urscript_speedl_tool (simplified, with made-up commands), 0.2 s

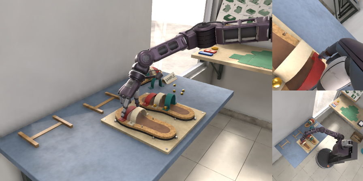R -14 464 779, 0 100 -1, -61 -1 -79, 57, tips 12 -9 104, 12 84 105, 5 38 52, -8 36 47, -19 35 42. Base. Camera 513, 1 44 90, 100 -2 0

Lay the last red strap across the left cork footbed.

speedl(in_tool([-0.014, -0.048, -0.071, 0.00, 0.00, 0.02]), a=5)
rq_move(83)
set_thumb([0.003, 0.030, -0.001])
set_index([0.003, -0.039, 0.005])
set_middle([0.000, -0.003, 0.028])
set_ring([0.001, -0.001, 0.024])
set_little([0.001, -0.008, 0.023])
set_base([0.000, 0.000, 0.00])
